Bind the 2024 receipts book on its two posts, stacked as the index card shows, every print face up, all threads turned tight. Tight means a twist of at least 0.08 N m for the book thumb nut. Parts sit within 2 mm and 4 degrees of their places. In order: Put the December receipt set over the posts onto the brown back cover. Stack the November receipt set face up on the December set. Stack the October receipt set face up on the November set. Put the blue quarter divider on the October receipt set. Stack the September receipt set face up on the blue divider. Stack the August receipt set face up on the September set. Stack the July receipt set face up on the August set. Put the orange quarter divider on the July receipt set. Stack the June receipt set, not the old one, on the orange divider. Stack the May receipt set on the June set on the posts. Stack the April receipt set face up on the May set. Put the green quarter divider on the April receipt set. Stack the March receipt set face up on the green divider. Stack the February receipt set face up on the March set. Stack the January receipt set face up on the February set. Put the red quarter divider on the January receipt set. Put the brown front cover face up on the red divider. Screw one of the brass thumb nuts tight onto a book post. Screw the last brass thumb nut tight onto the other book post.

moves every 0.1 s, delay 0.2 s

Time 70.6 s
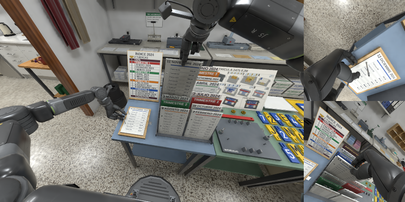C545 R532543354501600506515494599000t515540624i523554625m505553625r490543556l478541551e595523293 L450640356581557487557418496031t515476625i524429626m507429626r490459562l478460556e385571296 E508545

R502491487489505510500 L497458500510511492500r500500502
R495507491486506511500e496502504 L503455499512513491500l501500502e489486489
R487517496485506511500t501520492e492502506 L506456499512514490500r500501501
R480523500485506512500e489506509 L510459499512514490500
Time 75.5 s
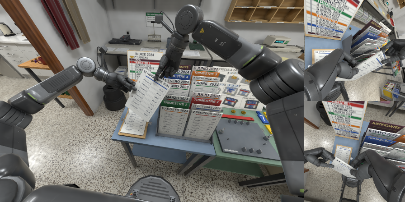C545 R504562348446571456525564573003t515537625i523555625m507554625r490543556l478541551e583538304 L479577348580526446467443425000t515462624i524448626m507447625r490460562l479460556e383566296 E508545

R515488505502499499500m499506500r500499502l501497503 L491513492498499500500r500499497l500499498
R522488505504499497500t500497500i501503500r500498506l500498505 L488518491496498500500
R529496500508498494500r500499504 L487522495491496500500
R533505493513497491500r500499506l500500503 L488523501486494501500r500499499l500499498
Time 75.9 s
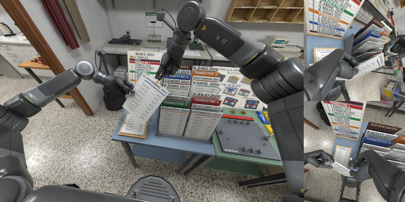C545 R507559350446572456525564573012t515533624i523560625m507560625r490542557l478540552e583537303 L476580347580525446468442425000t515462624i524449626m507448625r490460559l479460553e381567293 E508545

R536511489515496490500r500499505l500501503 L489523504483492501500
R538512489516496489500i500501500 L490523504483491501500
R537512489516496489500l501500502 L489524504483491501500r500499499e499502498
R537511489516495489500r500500501 L489523505483492501500e501502501
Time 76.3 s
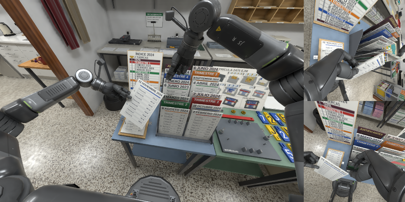C545 R520561349456583466528548583014t515532624i524561625m506561625r490540564l478539557e594536298 L471589347584517449474430434000t515462624i524449626m507448625r490459557l478458551e379569289 E508545

R536512489515495489500l501500501 L489523504483492501500
R536512489515496489500l500500501 L489523504483492501500
R536513489515496489500 L489523504483492501500
R537513488515496489500 L490523504483492500500
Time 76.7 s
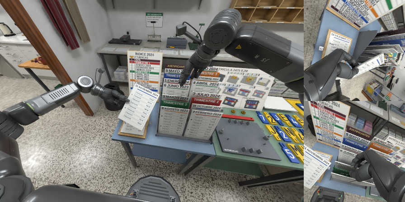C545 R535566346471594484528524593014t515532624i524562625m506562625r490540566l479539559e607538290 L467599349590506457482416450000t515462624i524449626m507448625r490458556l478458551e379570289 E508545

R537513489515496490500 L490522503483492501500
R538514489516496489500 L489522503483491501500
R537514489516496489500 L489522504483491501500
R536514488515496489500 L489523504483492501500
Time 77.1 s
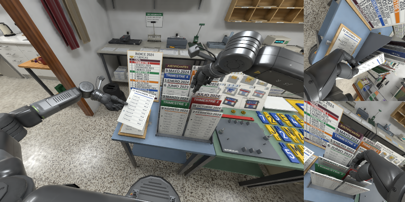C545 R548571343485599502525502597014t515532624i524562625m506562625r490540566l479539559e619541278 L463607351594499465486407467000t515462624i524449625m507448625r490458556l478458551e379573289 E508545

R533519489514496491500 L490524503484493501500
R528524491512497492500 L491526503485493500500
R518527494508498494500 L494526502490495500500
R508525497 L497524501495497500500
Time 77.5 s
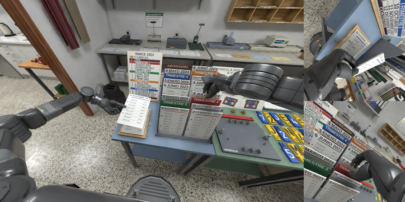C545 R563577340499597523518478596014t515532624i524562625m506562625r490540566l479539559e629548264 L458617354597493478491401489000t515462624i524449625m507448625r490458556l478458551e381576290 E508545

R502516499 L499515500e504503504
Le501499502
hold
R500499498
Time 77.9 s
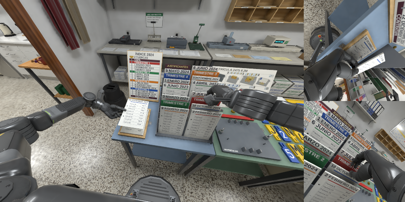C545 R570588339505595532514468594014t515532624i524562625m506562625r490540566l479539559e632553258 L456628355598491485491400501000t515462624i524449625m507448625r490458556l478458551e383579292 E508545

hold
Lt503482493i497508497r499499499
hold
L500498500
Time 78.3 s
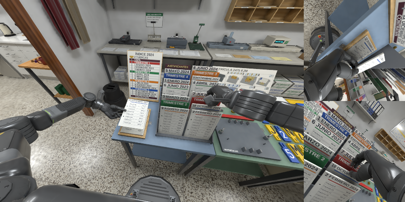C545 R570588339505595532514468594014t515532624i524562625m506562625r490540566l479539559e632553258 L456628355598491485491400501000t515462624i524449625m507448625r490458556l478458551e383579292 E508545

hold
hold
hold
R500505499 L499501499499500500500
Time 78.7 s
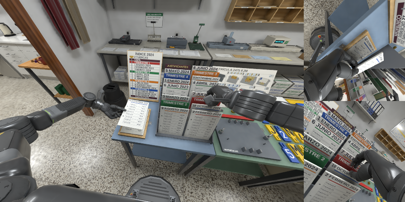C545 R570588339505595532514468594014t515532624i524562625m506562625r490540566l479539559e632553258 L456628356598491485491400501000t515462624i523448626m507448625r489457556l478458551e383579292 E508545

R500510498 L499503498498500500500
R500512498 L499505498497500500500
R501509498 L499505498
R501508498 L499505499498500499500
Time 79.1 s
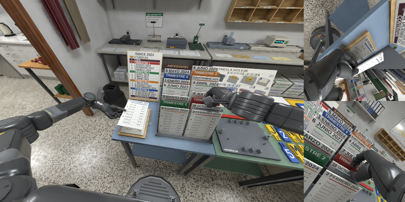C545 R570590339505595532514468594014t515532624i524562625m506562625r490540566l479539559e632554258 L455628355598491485491400502000t515462624i523448626m507448625r489457556l478458551e384579292 E508545

R500507497 L500506499
R500507497 L501506499
R500506497 L501506499
R500504498
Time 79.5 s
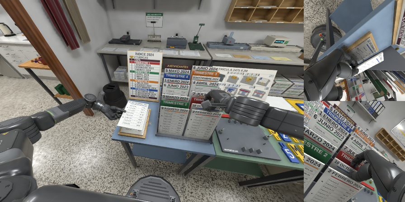C545 R570594338505595532514468594014t515532624i524562625m506562625r490540566l479539559e632555257 L455631355598490485491401505000t515462624i523448626m507448625r489457556l478458551e385581293 E508545

L500500499
hold
hold
R501499499493500501500t500505500i500496500m500495500e500492503 L500504499501500505500
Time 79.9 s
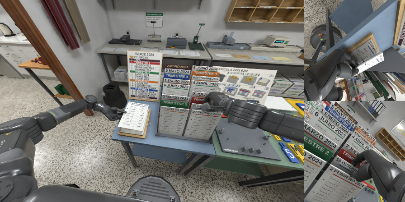C545 R570596338505595532514468594014t515532624i524562625m506562625r490540566l479539559e632556257 L455633355598490485491401505000t515462624i523448626m507448625r489457556l478458551e385582293 E508545

R501498498485500502500 L500509499502500510500
R501498497481500503500t500505500i500496500m500495500 L500512499502500514500
R500498497481500503500t500505500i500496500m500495500 L500511500502500517500
R500499498483500503500t500504500i500496500m500495500 L501508499503500519500
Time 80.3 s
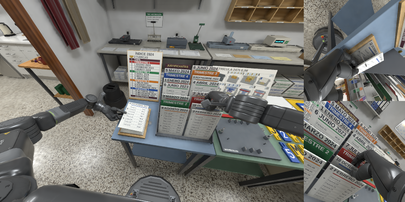C545 R570596337503597523515477596008t515536624i524559625m506558625r490540566l479539559e631553259 L455635355599497485497400504000t515462624i523448626m507448625r489457556l478458551e385580293 E508545

R500499499485500502500t500501500i500496500m500499500 L501503499504500520500
R500498500486500502500t500502499i500498500m500498499 L501501499504500520500
R500498500487500502500t501510497i499497499m499495498r500500499l500500499 L502500499503500520500e501484506
R500498500492500501500t502519493i498494497m499491496r500500497l500500497 L502501498503500520500
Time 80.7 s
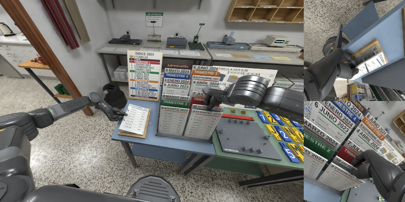C545 R569596336500600498515502599002t515538625i524555625m507555626r490540566l479539559e629550263 L455639355596522485522402500000t515462624i523448626m507447625r489457556l478458551e384576294 E508545

Rt503524490i497491496m499489494l501500497 L502500499503500519500
Rt502522491r500500497 L502501499502500516500
Ri498490496r500500497l501501498 L502499499502500512500
R501498499r500500497l501501498 Lt502485494m498509495
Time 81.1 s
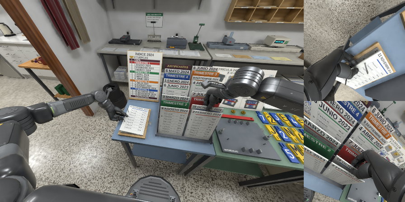C545 R569596336498599486515514598000t515540624i524555625m506554626r490540564l479539557e627549266 L455642355587548487548412496000t515461624i523447626m507447626r489457556l478458551e385571297 E508545

Rr500500497l500500498
Rr500500497l500500498 L500500499500500501500
hold
Rr500501498l500501498
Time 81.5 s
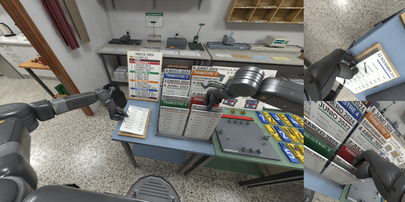C545 R569596336498599486515514598000t515540624i524555625m506554625r490540560l479540554e627549266 L455642355581557488557418494000t515461623i523447626m506446626r489457556l478458551e386569299 E508545

R500492498 Lt501492498i499506498m500504498
R500479498502500500500 Lt500500501i500501500m500501500
R500464499503500500500m499490495r499501499l500501499 L499498499t500501500i500499500m500499500
R500454499504500500500 Lt500501500i499499500m500498500
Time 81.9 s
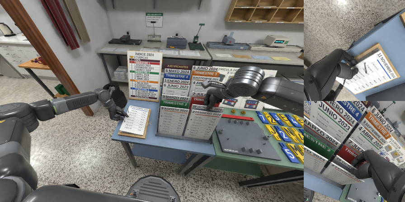C545 R569595336498599486515514598000t515540624i524555625m506554625r491541558l479541552e627549266 L455642355581557488557418494000t515461623i523446626m506446626r489457556l478458551e386570299 E508545

R500449498505500499500 L498498499t500502499i499499499m500498499
R500448497505500499500r500501499 L497498499t500503499i499498499m500498499
R499449495506500499500 L495497500t500510500i500488500m500491499r500501504l500501503
R499451493507500499500 L493496500t500514501i500485499m500486500
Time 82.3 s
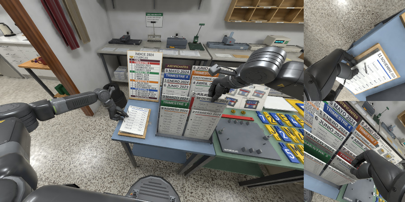C545 R569579336499600492515508599000t515541624i524555625m506554625r490541557l478542551e627543266 L455642355581557488557418494004t515463624i523444627m506444626r489457556l478458551e386569298 E508545

R499451492508500499500e498480495 L491495501i501488499m500487500r500502507l501502506
R499451491508500499500 L489495500t500505500i501493499m500491499l501501503
R499452491507501499500 L486489501m500497499r500499503l500500503
R501456489504501501500 L481481502501502499500i500500501m500501500r500500502l500500502
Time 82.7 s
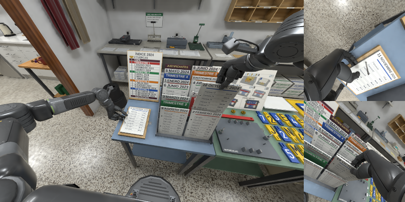C545 R569559334500600501515499599000t515541624i524555625m506554625r490542556l478542551e627536264 L452641356581558488557418494030t514476624i523431625m506431626r490459560l478460554e385569297 E508545

R501467488499503505500 L484471502504505496500i500501500r500500502e488486489
R500482488492504508500 L492462501508509493500i500501500
R490497494487505510500 L500457499511512491500r500500501l501500501
R474506503486505511500 L504456499512513490500r500501501
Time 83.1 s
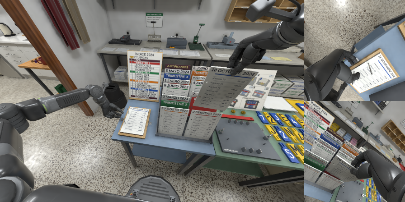C545 R569542331498600507517493598000t515541624i524555625m506554625r490542556l478542551e626530263 L446634357582556487555417491033t515477624i524429626m506429625r490459564l478460558e381566294 E508545

R460512512487505511500 L507458500512514490500
R453515517487505510500e474493534 L511461500512514490500l500501501
R452516518488505510500 L515464499511514490500
R452516517488505510500 L517465497511513490500
